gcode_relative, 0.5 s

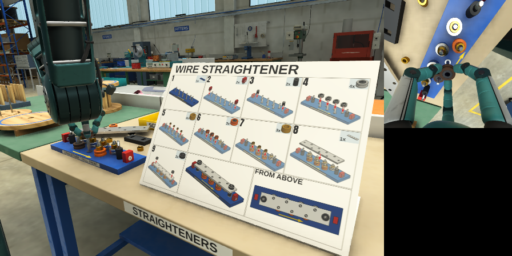R 187 313 81, 0 0 -100, -98 -18 0, 28, tips 0 -23 153, 18 11 152, -21 12 153. Base. Camera -69 -453 295, 63 73 -28, 75 -66 -5

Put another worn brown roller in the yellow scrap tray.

G91 G1 X97.5 Y-21.0 Z13.5 A0.0 B-0.2 C-18.4 S13.8
M100 (thumb) 0.0 1.9 0.1
M100 (index) -2.2 -0.7 -0.4
M100 (middle) 1.9 -1.5 -1.1
